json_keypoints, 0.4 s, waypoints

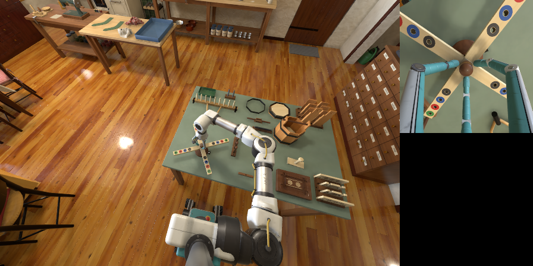R 547 100 904, 0 0 -100, 85 53 0, 37, tips 0 -25 200, 21 12 200, -22 12 199. Base. Camera 59 10 1908, 50 11 -86, 20 -98 0
{"arm": {"points": [546.7, 100.1, 1024.0, 522.8, 85.1, 904.0, 571.0, 115.2, 904.1], "thumb": [0.0, -25.0, 199.8], "index": [21.2, 12.2, 199.6], "middle": [-21.6, 12.4, 199.2]}, "base": [0.0, 0.0, 0.000]}

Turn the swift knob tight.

{"arm": {"points": [546.7, 99.9, 1024.6, 527.1, 89.4, 904.6, 566.5, 110.8, 904.7], "thumb": [0.0, -19.0, 199.8], "index": [14.5, 8.3, 199.6], "middle": [-16.3, 9.7, 199.7]}, "base": [0.0, -0.2, 0.000]}
